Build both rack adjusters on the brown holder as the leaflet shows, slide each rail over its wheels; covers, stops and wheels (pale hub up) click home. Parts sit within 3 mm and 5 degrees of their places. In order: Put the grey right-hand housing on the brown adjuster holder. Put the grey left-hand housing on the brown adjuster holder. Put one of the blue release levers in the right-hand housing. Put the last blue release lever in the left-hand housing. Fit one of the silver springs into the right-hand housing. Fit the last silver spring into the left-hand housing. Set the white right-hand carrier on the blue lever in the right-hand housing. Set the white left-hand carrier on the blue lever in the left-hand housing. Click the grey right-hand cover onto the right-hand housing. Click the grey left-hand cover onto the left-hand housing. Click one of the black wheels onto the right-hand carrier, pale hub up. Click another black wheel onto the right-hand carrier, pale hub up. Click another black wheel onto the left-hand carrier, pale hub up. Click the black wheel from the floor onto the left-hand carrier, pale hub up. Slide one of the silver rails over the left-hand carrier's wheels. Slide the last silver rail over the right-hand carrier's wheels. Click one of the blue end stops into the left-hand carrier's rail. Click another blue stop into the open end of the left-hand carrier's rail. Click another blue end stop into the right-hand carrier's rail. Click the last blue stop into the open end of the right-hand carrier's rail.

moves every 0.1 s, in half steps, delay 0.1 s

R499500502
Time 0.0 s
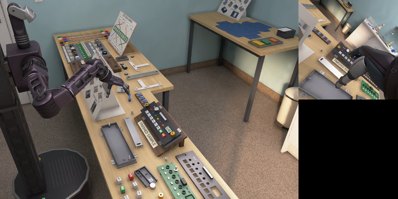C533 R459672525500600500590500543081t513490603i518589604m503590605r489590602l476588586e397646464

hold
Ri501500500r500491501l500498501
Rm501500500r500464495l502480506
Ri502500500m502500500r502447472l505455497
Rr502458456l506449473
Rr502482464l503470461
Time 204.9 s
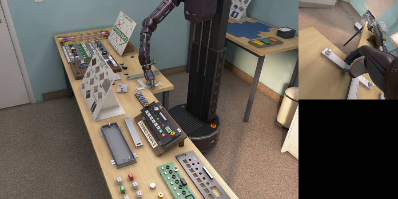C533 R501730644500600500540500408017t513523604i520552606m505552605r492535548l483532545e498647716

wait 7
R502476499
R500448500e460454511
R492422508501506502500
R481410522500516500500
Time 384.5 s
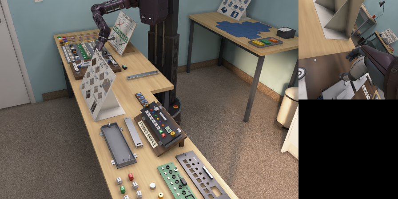C533 R409705705500600500454500411048t512509604i520570605m505570605r492533555l482533550e394642785

R619500465500458500500e514516438
R619500465500458500500e519514433
R617500465500460500500e524514429
R617500465499460498500e529514425
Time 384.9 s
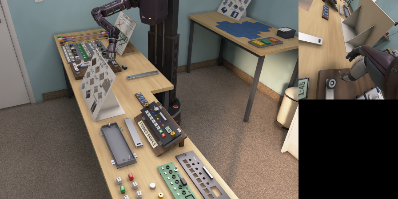C533 R437705696501600500486500401048t512509604i520570605m505570605r492533555l482533550e398646768

R619498465499460498500e534512422
R617498465500460500500e540508420
R617500465500460500500e548508420
R613500466499460498500e551504423
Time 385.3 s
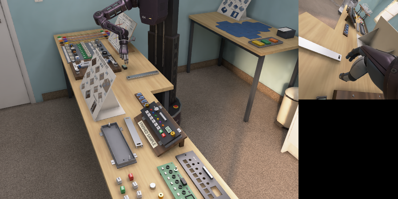C533 R461705689501600500515500401048t512509604i520570605m505570605r492533555l482533550e407648751

R606502470499464498500e553500429
R583514477500472500500e548506447
R556526484500482500500
R528534494
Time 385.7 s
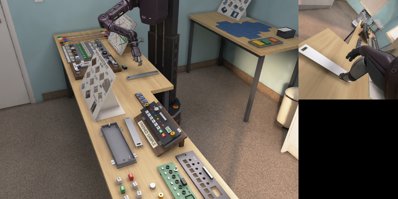C533 R481708683501600501538501407048t512509604i520570605m505570605r492533555l482533550e417649740

R510534499
R502522499
R502508499500498500500
hold
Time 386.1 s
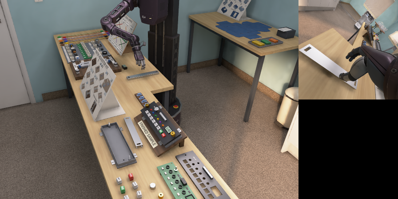C533 R483713682501600501540500408048t512509604i520570605m505570605r492533555l482533550e418652740

hold
hold
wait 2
R498516501498502501500
R496534499
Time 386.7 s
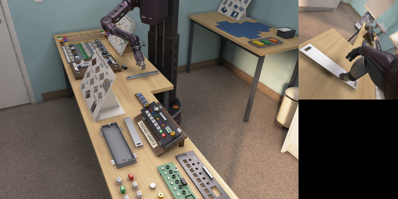C533 R483714682501600501540500408048t512509604i520570605m505570605r492533555l482533550e419653740

R497550497499502502500
R499558498499500502500
R500554500
R502542501
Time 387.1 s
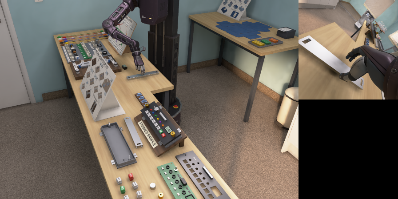C533 R482725682500600500540500408048t512509604i520570605m505570605r492533555l482533550e421660742

R502528501
R502516499e504504499
hold
hold
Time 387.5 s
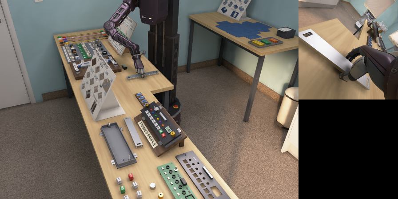C533 R482730682500600500540500408048t512509604i520570605m505570605r492533555l482533550e423662742

hold
Rt500506500i500495500m500495500
hold
Rt500506500i500495500m500495500
Rt500504500i500495500m500495500
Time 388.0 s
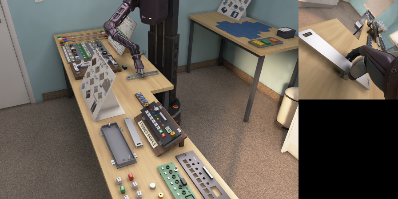C533 R482729682500600500540500408039t512514604i520565605m505566605r492533555l482533550e423662742

Rt500504500i500495500m500495500
Rt500499500i500499500m500499500
Rt501516497i499493499m500493498r500500499l500500499
Rt503532489i498485496m500486495r500500498l500500498
Rt505542481i497479494m499480492r500500497l501500498
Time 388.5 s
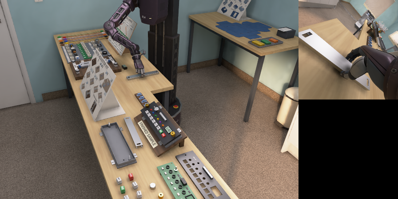C533 R482729682500600500540500408032t512518604i520562605m506562605r492533554l482533549e423662742

Ri498479493l501501498
Rt505541481i498476493m499478491r500500498l501501498
Ri498476492r500500498l500500498
Rt505541480r500500498l500500498
hold
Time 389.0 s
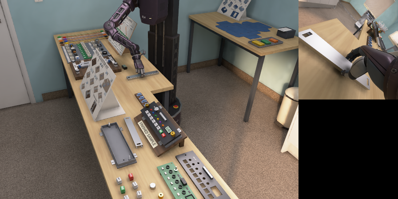C533 R482729682500600500540500408031t512518604i521561605m506562605r492533551l482533546e423662742

Ri497477493r500500498l500500498
hold
hold
Rt506541480r500501499l501498501
hold
hold
Rl501500501
Ri497477492
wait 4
R502476501
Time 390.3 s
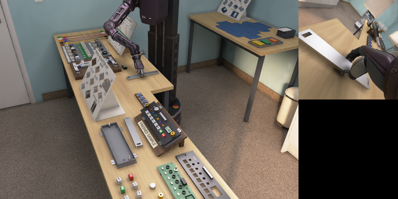C533 R482729682500600500540500408031t512518604i521561605m506562605r492534549l483532545e423662742

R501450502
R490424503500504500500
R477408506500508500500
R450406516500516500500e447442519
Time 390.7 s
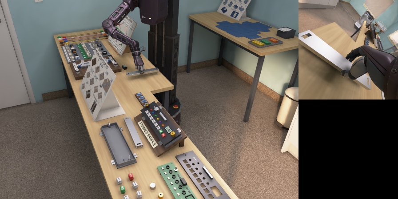C533 R481718682500600500538500407031t512518604i521561605m506562605r492534549l483532545e417655742

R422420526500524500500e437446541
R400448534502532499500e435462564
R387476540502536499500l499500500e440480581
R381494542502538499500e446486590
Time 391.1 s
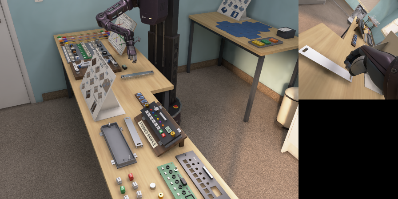C533 R463704688500600500520500402000t515545596i519548602m505544598r492534549l483532545e404646754

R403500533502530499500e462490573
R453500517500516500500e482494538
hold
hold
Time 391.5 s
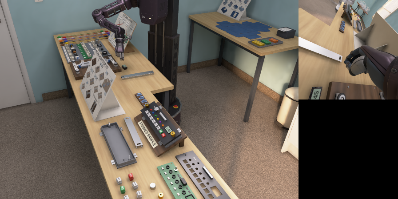C533 R447704694501600500503500400000t515545595i519548602m505543598r492534548l482532545e399645764

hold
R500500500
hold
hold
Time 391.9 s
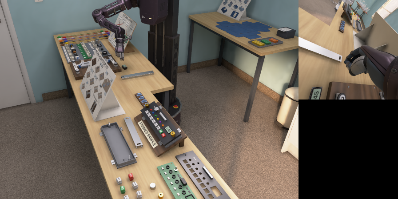C533 R447704694501600500503500400000t515545595i519548602m505543598r492534548l482532545e399645764

Rt503510492i499492497m500499500r500500501l501500501
Rt500497502i500500501m500504503r500500503l500500503
Rt498483508i501509503m500509505r500499503
Rt498475508i502520503m501523506r500498503
Rt498462507i500530502m501528505r500499502
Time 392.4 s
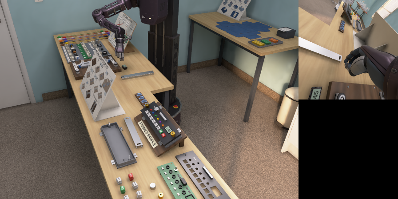C533 R447704694501600500503500400003t514536600i520554604m505549602r492534551l482532548e399645764

Rt499461502i499529500m500531503l501501501
Rt500472500m500520501r500500501
Rm500515499r500500501
Rt500493498i500503499l500500501
